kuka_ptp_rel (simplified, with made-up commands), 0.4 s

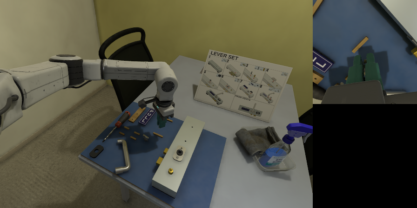R joints -3 70 93 86 -70 -86 -18, 683 -348 856, 0 0 -100, -92 -40 0, 8. Torso joints 441. Base. Camera 165 -265 1415, 76 -8 -65, -5 -100 6

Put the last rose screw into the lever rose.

PTP_REL {A1 11.04, A2 -1.30, A3 -3.38, A4 2.09, A5 1.75, A6 -3.52, A7 -27.32}
GRIP(0.0)
